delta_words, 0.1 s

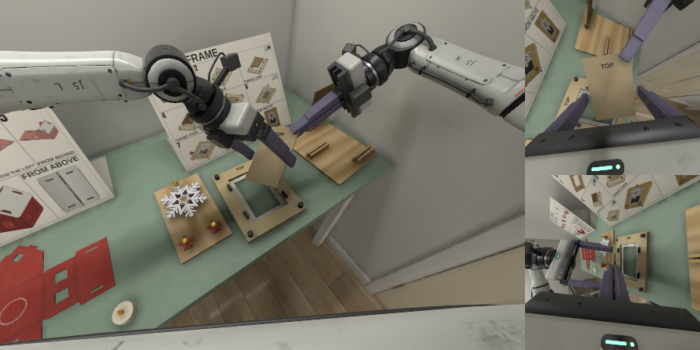R 81 302 371, -77 57 -28, 55 82 15, 2. L 14 344 324, 55 82 16, 74 -40 -54, 117. Base. Head -4 52. Camera 1285, 0 79 62, 100 0 0

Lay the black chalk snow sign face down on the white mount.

R right 0 close 2 L right 1 down 1 tipaway 0 close 18 B500500500 E499500
